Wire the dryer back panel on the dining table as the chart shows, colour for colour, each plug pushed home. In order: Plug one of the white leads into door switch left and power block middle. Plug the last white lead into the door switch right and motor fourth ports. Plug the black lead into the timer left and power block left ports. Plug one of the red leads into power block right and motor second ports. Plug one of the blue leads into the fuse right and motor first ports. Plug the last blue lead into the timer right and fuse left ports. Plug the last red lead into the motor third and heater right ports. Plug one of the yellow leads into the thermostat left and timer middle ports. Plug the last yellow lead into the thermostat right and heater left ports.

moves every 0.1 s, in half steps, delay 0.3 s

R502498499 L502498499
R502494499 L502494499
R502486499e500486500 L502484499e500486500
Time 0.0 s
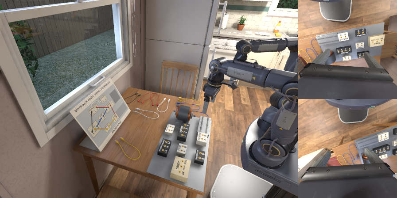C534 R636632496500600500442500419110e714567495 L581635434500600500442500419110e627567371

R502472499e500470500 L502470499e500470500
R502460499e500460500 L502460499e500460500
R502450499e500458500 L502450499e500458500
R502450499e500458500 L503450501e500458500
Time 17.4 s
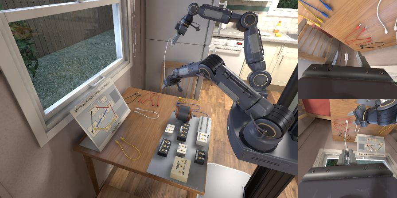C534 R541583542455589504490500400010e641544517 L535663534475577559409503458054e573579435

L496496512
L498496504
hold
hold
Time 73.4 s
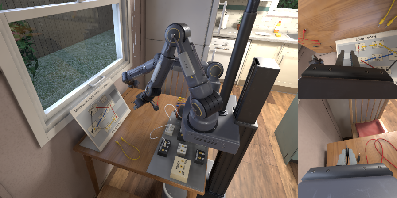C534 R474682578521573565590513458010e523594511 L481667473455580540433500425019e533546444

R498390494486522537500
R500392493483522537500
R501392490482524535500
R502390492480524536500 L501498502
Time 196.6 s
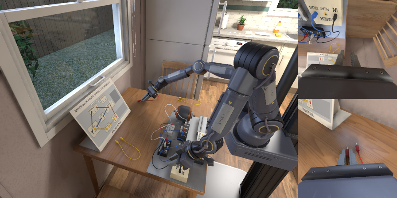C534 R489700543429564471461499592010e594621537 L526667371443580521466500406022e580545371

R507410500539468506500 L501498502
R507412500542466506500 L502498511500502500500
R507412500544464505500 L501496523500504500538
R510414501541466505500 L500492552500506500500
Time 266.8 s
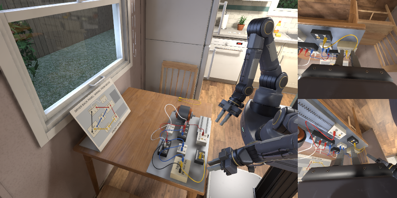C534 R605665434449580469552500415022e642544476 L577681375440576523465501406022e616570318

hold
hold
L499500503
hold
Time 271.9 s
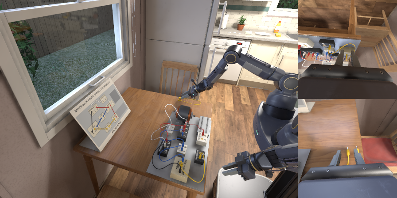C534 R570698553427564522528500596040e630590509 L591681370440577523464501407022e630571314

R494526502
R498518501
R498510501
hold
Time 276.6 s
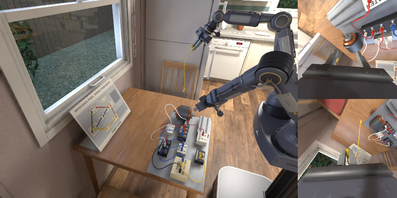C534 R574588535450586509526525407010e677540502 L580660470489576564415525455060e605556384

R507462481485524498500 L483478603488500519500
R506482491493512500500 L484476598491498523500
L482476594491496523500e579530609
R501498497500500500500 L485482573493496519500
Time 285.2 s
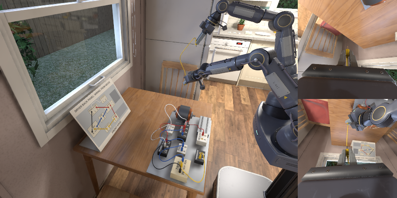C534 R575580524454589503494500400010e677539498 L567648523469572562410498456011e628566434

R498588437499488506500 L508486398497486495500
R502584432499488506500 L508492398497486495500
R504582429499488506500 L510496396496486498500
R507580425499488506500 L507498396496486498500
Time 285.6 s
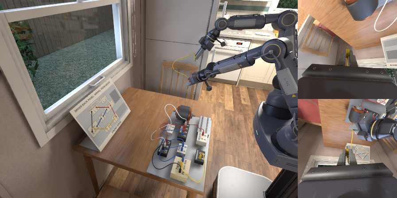C534 R575600512451587497503498400010e680538498 L568642504464574558415500448011e632553422

R508576424499488506500 L507500399498486497500
R509574421499488506500 L508502398498486497500
R511568420499488506500 L508502398496486498500
R513568416499488506500 L508500398496486498500
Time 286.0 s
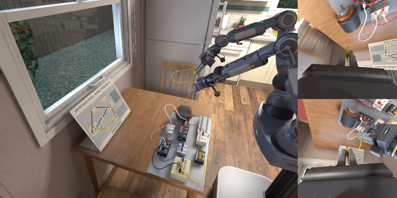C534 R575619497447585492512498401010e678538497 L570641482461576552421501439011e634544409

R513568416499488506500 L509498399499484498500
R513566416499488506500 L509500399499484498500
R516564414499488506500 L507502396496486498500
R515564412500488507500 L508502398496486498500
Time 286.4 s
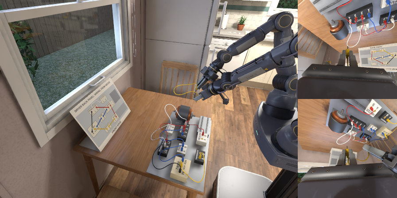C534 R577635479445582486521498402010e671540494 L572641459457577546428501431011e636538395

R515562415498488508500 L509504402499486498500
R516564414498488508500 L509514402499484498500
R515560419499490506500 L508526408497484499500
R512546438500492504500 L507544425497486499500
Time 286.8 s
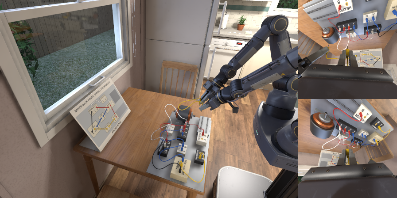C534 R580650460443580481530498405010e661543486 L574642437453579540436501423011e640535382

R509528459499494503500 L505558445499488498500
R507516477 L504574462499488498500
L503586479500490500500
L504594491
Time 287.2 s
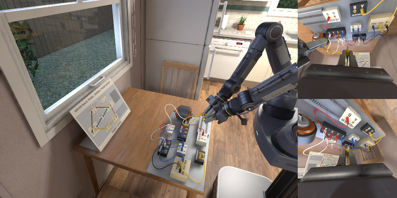C534 R583664442441577476538500407010e648549473 L576649416449580533446501416011e634537368

L503594498
L503594501
L504596500
L503584501
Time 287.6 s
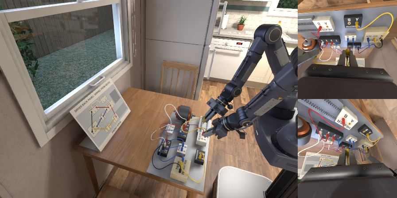C534 R583665441441576475538499408010e648550472 L576669411448580530451501413011e611550371

L503564501
L503542501
L503522501
L503508501
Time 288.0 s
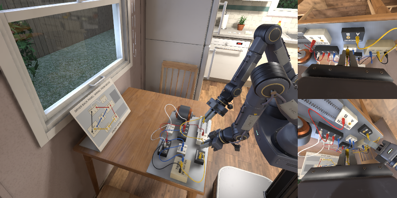C534 R583665440441577475538499408010e648550472 L576687411448580531451501413011e597565374

hold
L502498499
hold
hold
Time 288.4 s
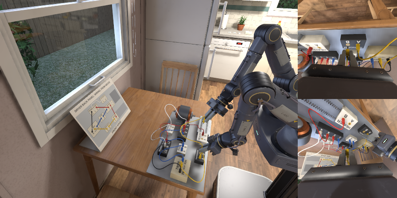C534 R583665440441577475538499408010e648550472 L576694412448580531451501413011e593572376

hold
hold
R502498503 L502498503
L503498505
hold
L503498501
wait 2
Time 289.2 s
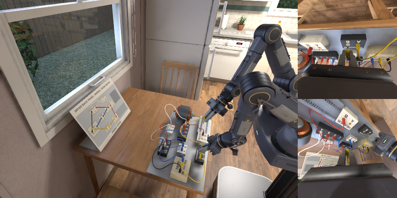C534 R583665441441577475538499408010e648550473 L576693412448580530451501413011e593572376

hold
L502500499
L501504497
L502508499
L502512499
L503516501
L504520500
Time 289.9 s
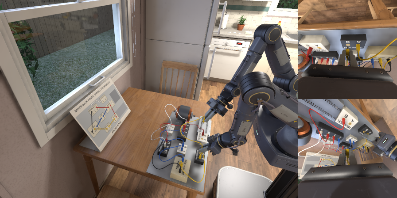C534 R583665441441577475538499408010e648550473 L576694412448580531451501413011e592572376

R503500501 L504520500
L504518500
L503518498
hold
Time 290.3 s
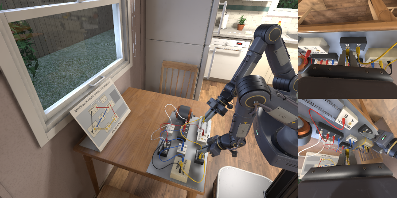C534 R583665441441577475538499408010e648550473 L576697412447579531451501413011e590576377

hold
L503504498
L502498499498500497511
hold
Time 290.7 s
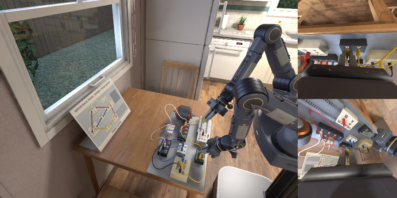C534 R583665441441577475538499408010e647550473 L576698412447579531451501413011e589578377

hold
hold
hold
hold
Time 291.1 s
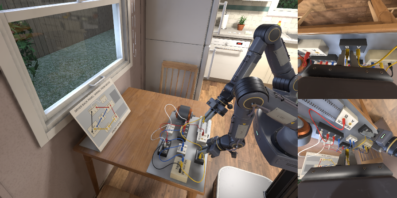C534 R583665441441577475538499408010e648550473 L576698412448580530451501413021e590577377

R504500495501502502500 L508488497
R508506490500508500500 L515478493
R513526480500520500500e487512435 L525466487
R514548474500530500500e481528399 L536458482
R511570484501536502500e470550386 L547456473
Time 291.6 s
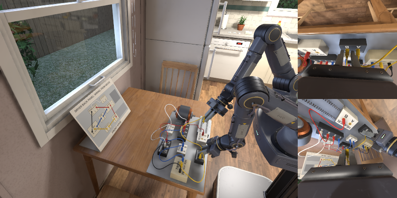C534 R583665440440576476537499407010e648550469 L577697411448580530451501413022e591575376

R507586493501534502500 L551460465501498502500
R503580501501524502500 L535460459500494500500
R502562503501512502500 L508460452500490500500
R504536502 L478458447498484501500
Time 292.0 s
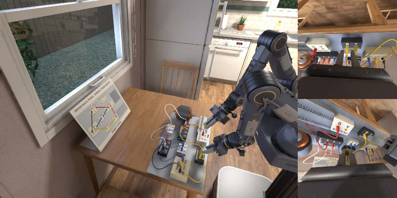C534 R585675436437577488518499402010e644556452 L584689407448580530451501413022e595568373

R504520502 L460456445498482501500
R503506501 L462464455500484500500
L473476469500488500500
L486488485
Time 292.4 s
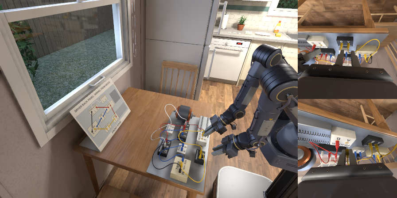C534 R586689436435576496507500400010e637568443 L586681396446580526457501410022e603559364

hold
hold
hold
R503500501
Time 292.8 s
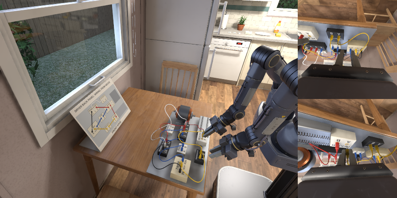C534 R586690436435576496507500400010e636569443 L579675389444580521465501406022e612552359

hold
R501504502
R501510502
R503514501
R504514500
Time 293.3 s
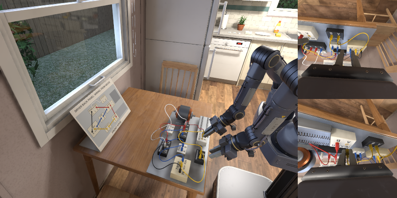C534 R586691436435576495507500400010e636569443 L579675389443580521465500406022e612552359

R506518501
R506522501499500498500
R506522501
R506522501
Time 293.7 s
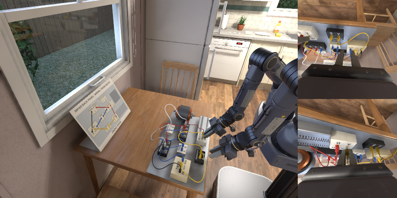C534 R586693436435576496507500400010e634571442 L579675389443580521465500406022e611552359

hold
R506514501
hold
hold
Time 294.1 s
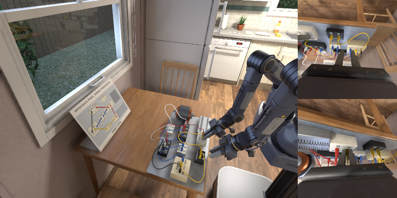C534 R586696436434575495506499400010e633574442 L579675389443580521465500406022e611552359

R506506501500500496500
R503500501500500496510
R503498501501500497509 L503496501
hold
hold
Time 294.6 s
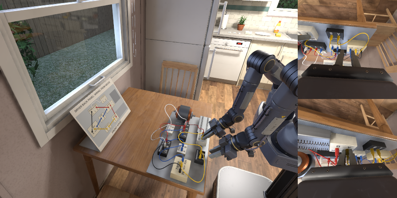C534 R586696436434575495506499400010e633574443 L579675389443580521465500406022e611552359

hold
hold
hold
hold
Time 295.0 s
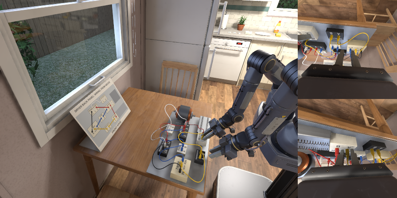C534 R586696436435576496506500400019e633574442 L579675389443580521465500406022e612552359

R510488501 L504490517500502500540
R520476502 L505478535500504500540
R535464504 L507464555497506499540
R551456506 L507456571497508499540
R564454511 L509452577499508498540
R571456519499500498540 L510452575499508498528
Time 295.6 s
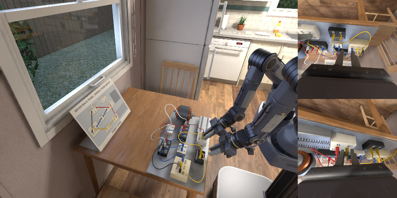C534 R587693436435576495506500400019e634571442 L579673392444580522464501407023e613550361

R561460540501500497540 L507462560
R546462565501500497540 L505474542500504500500
R536462583501500497540 L504488521
R532460591501500497540 L503496508
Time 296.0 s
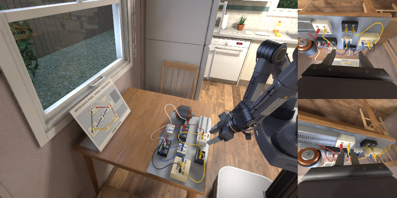C534 R601683439435576495507499400019e642561445 L581663408446581524459500409080e624542372

R529460593500498496500
R530460595500498496500 L503498501
R531460597501500497500
R530462595502500496500
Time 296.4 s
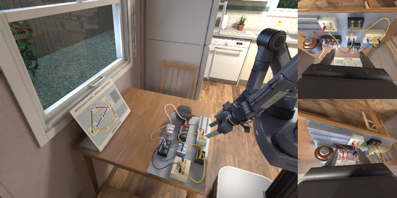C534 R609675456437578495507500400069e646551462 L581660414447581525457500410080e627539375

R529462593501500494500
R526462585500500496500
R522468571
R516480547502500499500
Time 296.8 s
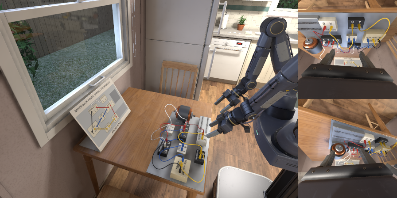C534 R615666477440580495508500400080e661542486 L581660414447581525457500410080e628539375

R508490523
hold
hold
hold
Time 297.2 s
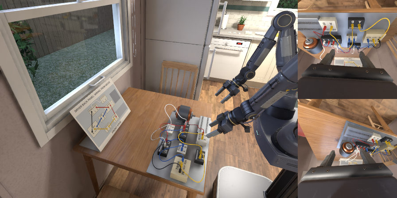C534 R620660492441581495508500400080e680539500 L581660414447581525457500410080e628539375

hold
hold
L501500497
hold
R501498497
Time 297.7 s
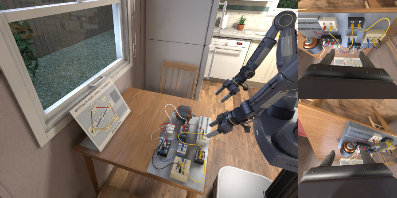C534 R620660493441581495508500400080e681539500 L581660414447581525457500410080e627539375

hold
hold
R500500500
hold
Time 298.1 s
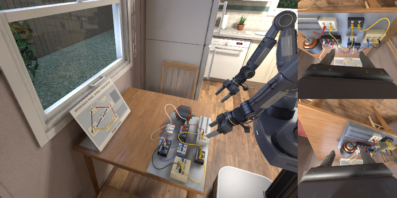C534 R620659493441581495508500400080e681539500 L581660414447581525457500410080e627540375

hold
hold
hold
hold
hold
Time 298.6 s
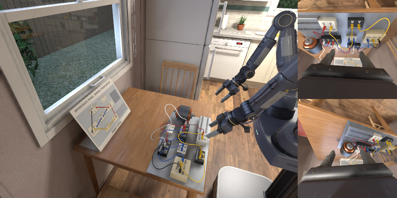C534 R619660493441581495508500400080e681539500 L581660414447581525457500410080e627540375

hold
hold
hold
hold
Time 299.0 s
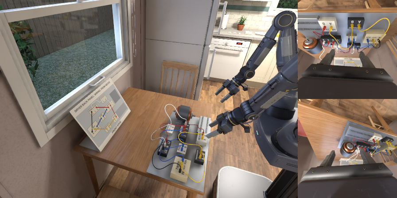C534 R619660493441581495508500400080e681539500 L581660414447581525457500410080e627540375

hold
hold
hold
hold
